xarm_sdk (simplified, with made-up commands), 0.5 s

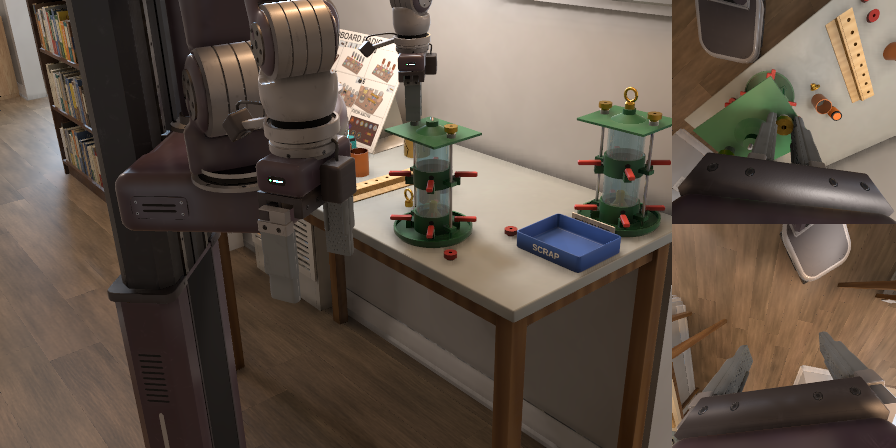R 189 -395 331, 0 0 -100, 34 94 1, 94. L 225 411 242, 1 0 -100, -1 100 0, 23. Base. Camera 345 -1055 686, -18 89 -42, 98 17 -6
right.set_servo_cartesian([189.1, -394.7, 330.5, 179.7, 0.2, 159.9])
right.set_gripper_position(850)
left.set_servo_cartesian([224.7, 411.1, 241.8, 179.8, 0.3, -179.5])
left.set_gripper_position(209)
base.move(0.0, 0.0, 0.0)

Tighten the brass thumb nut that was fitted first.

right.set_servo_cartesian([189.6, -393.9, 330.7, 179.8, 0.2, 159.9])
left.set_servo_cartesian([225.0, 412.1, 241.4, 179.8, 0.3, -182.0])
left.set_gripper_position(119)
base.move(0.0, -0.1, 0.0)
